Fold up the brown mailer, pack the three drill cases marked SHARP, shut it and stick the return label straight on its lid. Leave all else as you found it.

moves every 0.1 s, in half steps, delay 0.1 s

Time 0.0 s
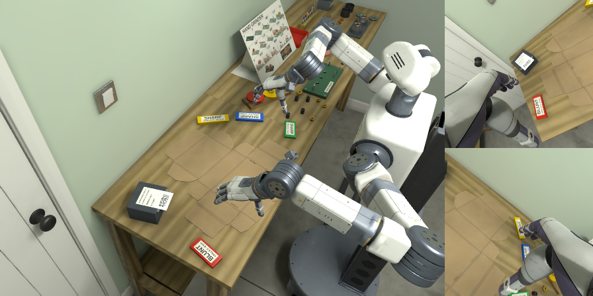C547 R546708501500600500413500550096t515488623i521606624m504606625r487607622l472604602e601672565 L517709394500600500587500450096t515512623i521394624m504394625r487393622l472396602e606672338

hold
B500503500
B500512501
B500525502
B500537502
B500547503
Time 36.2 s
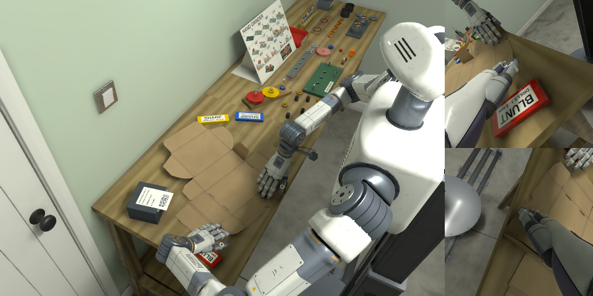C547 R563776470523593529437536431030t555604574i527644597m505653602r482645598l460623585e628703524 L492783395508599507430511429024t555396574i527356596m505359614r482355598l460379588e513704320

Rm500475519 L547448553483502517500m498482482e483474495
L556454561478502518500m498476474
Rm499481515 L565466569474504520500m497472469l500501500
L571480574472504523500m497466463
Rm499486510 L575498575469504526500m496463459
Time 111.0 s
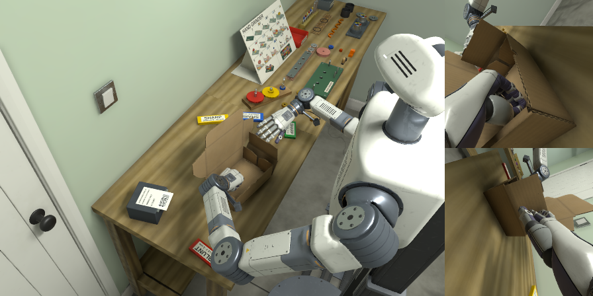C547 R553767522441580503452467418032t555604574i527644597m504658593r482644597l460623585e638728481 L514779460495595531431519431000t512456622i520448624m504445625r488444621l472442609e511714355

Rm500499504 Lt503502501
R495506503m501498504 Lt503503501i501497501m500499500
R495508503m501498504 Lt502504501
Rm501498504
Rm501498504 Lt502501501i500499501
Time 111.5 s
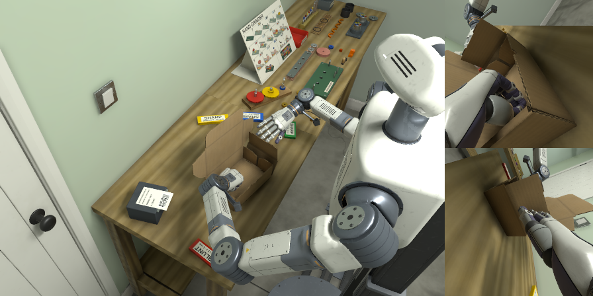C547 R553768522441580502452467418032t555604574i527644597m504657597r482644597l460623585e638728481 L514779460495595531431519431000t513456622i521448623m504444625r488444621l472442609e511714355

Rm501498503 Lt503498500i500501501m501502500
Rm501496505 Lt503496499i500502500m501502499
Rt502499500i500500499m500497503
R496504504t518484510i498493508m500493507r501499502 Li500501500m500501499
Rt522455528i497484515m499484513r502491510l502497504
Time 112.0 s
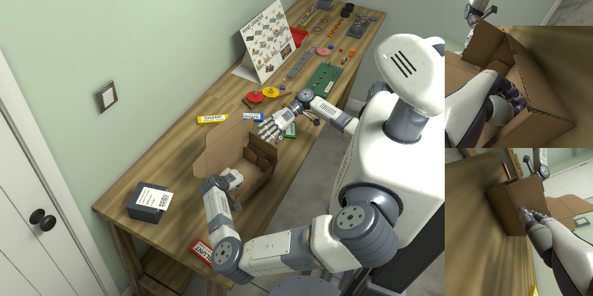C547 R553768522441580502452467418030t557603574i527643598m505653602r482645597l460623585e638728481 L514779460495595531431519431000t513456622i521448623m505445624r488444621l472442609e511714355

Rt503427543i495469522m499469519r504480516l505493508
Rt461411541i496475517m500467517r504474517l509487513
R495504503t442426522m500477509r503473514l509486512
Rt453456506i499490504m500483504r502481508l506491508
Rt476479497r501487505l503496503
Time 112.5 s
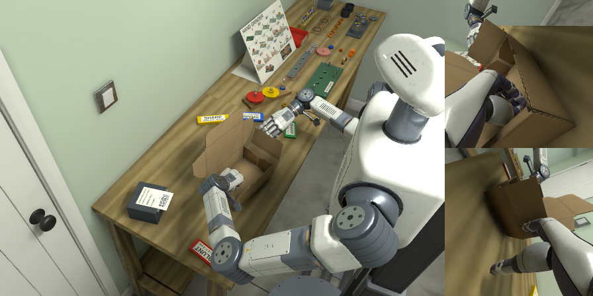C547 R553768522441581503452468418096t531500626i521610622m504614624r487613619l470609599e638728481 L514779460495595531431519431000t513456622i520448623m504445624r488444621l472442609e511714355

Rt491492498m500492501r501496502l502497502 Lt503497499
hold
Rr500502499 Lt503498500
Li500500501
Rl499502499
Rm500501500 Lt503499500
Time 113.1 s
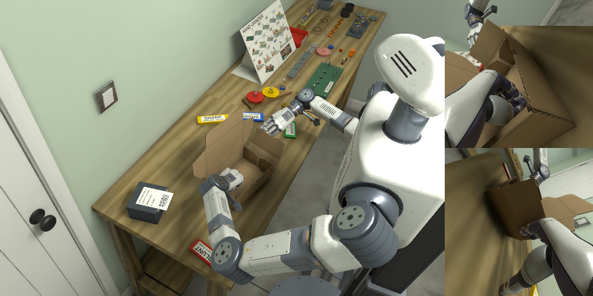C547 R553768522441581503452468418096t515488623i521601626m504604625r488607622l473603603e638728480 L514779460495595531431519431000t513456622i520448623m504445624r488444621l472442609e511714355

Lt503500500m500499500
Rm500502500 Lt503501501i500498501
Rm500502500 Lt503502501
Rm500502500
Rm500502500 Lt503502501
Lt503501501
Li501499501
Rm500502499 Lm500501500
hold
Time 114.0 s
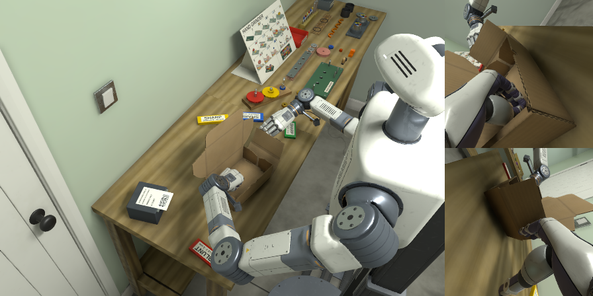C547 R553768522441581503452468418096t515488623i521601626m504606626r488607621l472605602e638728480 L514779460495595531431519431000t513456622i520448624m504444624r488444621l472442609e511714355

Li500499501
Lt502502501i500498501
Lt502503501m500499500
hold
Lt503504501
Lt503502501m500501500
Lt503500500i500499501
Lt503498500i500500501m500502500
hold
Rm499500500
Rt500503501i500502500m500499501r500498500l500499500 Lt503499500
R486486485499498501500t500506502i500499500m500494501r500494500l500497502 Lt503501501i501498501m500499500
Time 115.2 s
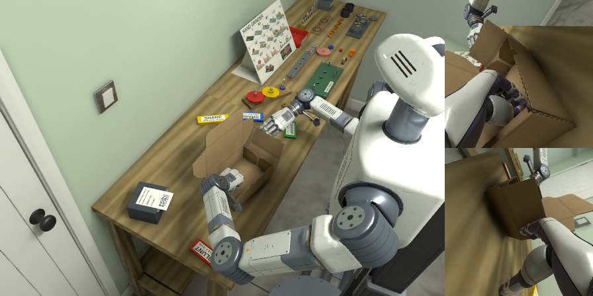C547 R553768522441581503452468418096t515488623i521601626m504607625r488607621l472605602e638728480 L514779460495595531431519431000t513456622i520449624m504445625r488444621l472442609e511714355

R471458458496496502500t500506501i500497500m500495500 Lt503502501
R457450443495496503500t500506501i500495500m500497499r500494500 Lt503503501i500497501
R453464445495496503500t500505500i500496500m500497499r500495500l501497502 Lt502504501
R453484450t500505500i500496500m500496500r500494500l501497502
R452494455i500496500m500495500r500495500l500496502 Lt503501501i501499501
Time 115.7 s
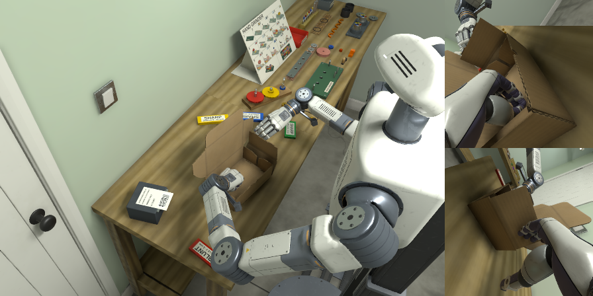C547 R546759512439579499455465418087t515496625i521597626m504599625r488599621l472601604e638730477 L514779460495595531431519431000t513456622i520448623m504444625r488444621l472442609e511714355

R454504456499500501500t500504500i500497500m500495500r500495500 Lt503498500i500500501m500501500
R455510457t500504500i500497500m500495500r500496500l500495502e479516473 Lt503496499i500501500m500502499
R461518463501500501500t500504500i500497500m500495500r500495500l500495502 Lt503497499
R465526467506502502500t500502500i500503499m500499500r500495500l500495502 Lt503498500i500500501
R471532472510504501500t500510500i500497500m500497500r500495500l500496501
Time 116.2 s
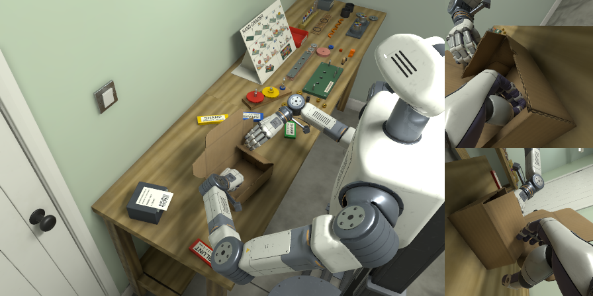C547 R537759500438578499456464418072t515502625i520587626m504592625r488591621l473592608e634733471 L514779460495595531431519431000t512456622i520448623m504445624r488444621l472442609e511714355

R477532474513506501500t501525499i500489500m500493500r500495500l500497500
R482534478517508499500t501528497i500485499m500491499l500497500 Lt503499500m500500501
R485536481521512497500t502534491i500479497m500486498r500493500l500495500 Lt503500500i501499500
R489536485525514499500t501520494m500487498r500489500l500489500 Lt503502501i501498501m500499500
R491540484527514500500t503510498i501492499m500492500r500489500l500489500 Lt503503501i501497501
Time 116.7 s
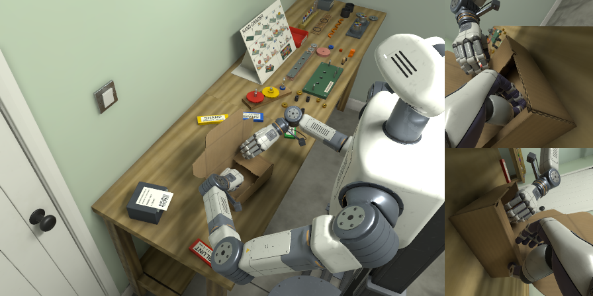C547 R532766494438577513451475417038t514525623i520575625m504581624r488583621l473585609e635735463 L514779460495595531431519431000t512456622i520449624m504445625r488444621l472442609e511714355

R491544484524514500500t505517496i501491498m500495500e522502458
R494544486521512500500t506516496i501496499m500498500e527498470 Lt503501501i500498501
R497538492517510499500t507528491i500492498m500496499e525494484 Lt503499500i500500501m500501500
R498534496514510496500t508530489e519494490 Lt503497500i500501501
R500526497507508495500t509534488i500488498m500492499r500495500l500495500e515494498 Lt503497499m500502499
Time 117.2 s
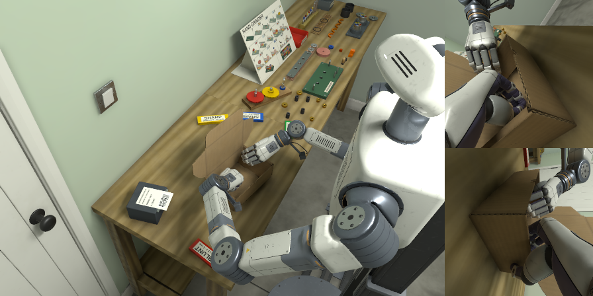C547 R533772493440571537440492420027t510526622i521565623m504571623r488573621l473574609e642735454 L514779460495595531431519431000t513456622i520448623m504444625r488444621l472442609e511714355

R498524496502504494500i500489498m500492499r500493500l500493500e512496505
R499522499t511530488i500486496m500493499r500493500l500493500e509496508 Lt503499500i500499501m500501500
R500522500498500496500t510530488i500484495m500496499r500495500l500495500e506498505 Lt503500501i500498501m500499501
R501522501
R501520501 Lt503501501
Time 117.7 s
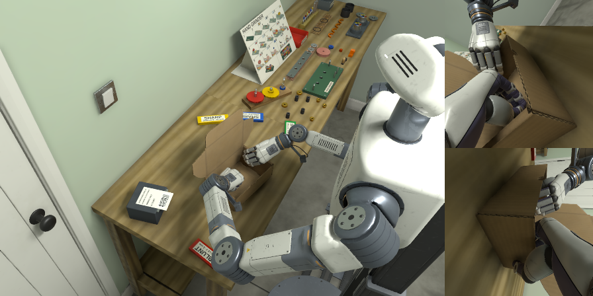C547 R534773494443570543437496423017t508531622i520564624m504562622r488565621l472567609e645734455 L515779460495595531431519431000t512456622i520449624m504445625r488444621l472442609e511714355

R502518504 Lt503503501i501497501
R502518504 Lt503504501
R503516505t510531487i500480494m500494499r500497500l500497500
R503516505
R503514505 Lt503502501i500499501
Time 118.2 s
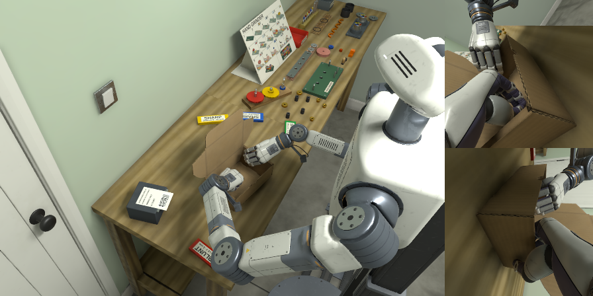C547 R534773494443570543437496423016t509533622i520566625m504563623r488563621l472565609e645734456 L514779460495595531431519431000t513456622i521448623m504444625r488444621l472442609e511714355

R503514505i500478492m501493497 Lt503500500m500501499
R503512505 Lt503499500i500500501
hold
R502512504 Lt503498500i500500501m500501500
R503514503 Lt503497500
